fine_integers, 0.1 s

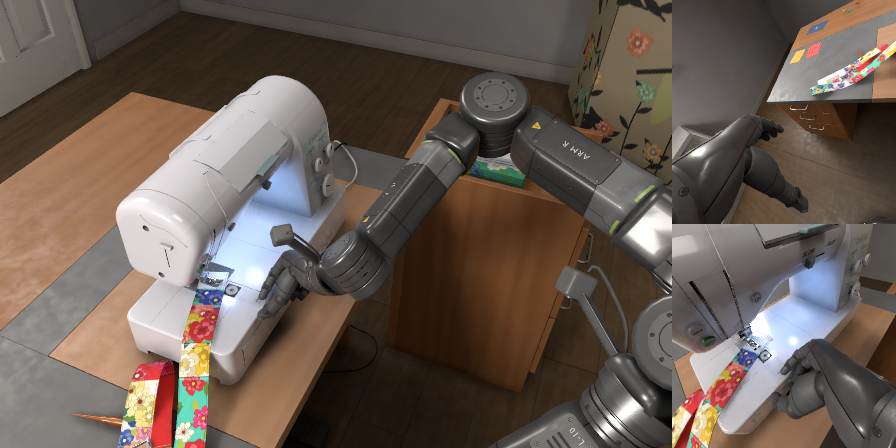R 531 -531 853, 62 -8 -78, -29 -95 -13, 17, tips 15 24 124, 15 69 125, 7 43 74, -10 40 66, -22 40 59. L 432 -67 1033, 0 0 -100, -100 0 0, 96, tips 15 12 123, 21 -106 124, 4 -106 125, -13 -107 122, -28 -104 102. Camera 658 90 1563, -28 -70 -66, -93 36 1
53103,-53069,85270,-28925,4990,-10314,1699,1473,2422,12416,1500,6938,12513,663,4304,7373,-992,4009,6571,-2155,3953,5924,43175,-6700,103315,-22218,22209,42,9600,1502,1197,12309,2112,-10564,12424,397,-10618,12530,-1256,-10691,12154,-2816,-10436,10223

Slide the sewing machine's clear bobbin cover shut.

53540,-53513,84768,-28925,4987,-10326,1684,1483,2393,12395,1475,6985,12507,655,4338,7312,-992,4008,6560,-2109,3947,5894,43196,-6691,103310,-22220,22206,23,9600,1502,1197,12309,2112,-10564,12424,397,-10618,12530,-1256,-10691,12154,-2816,-10436,10223
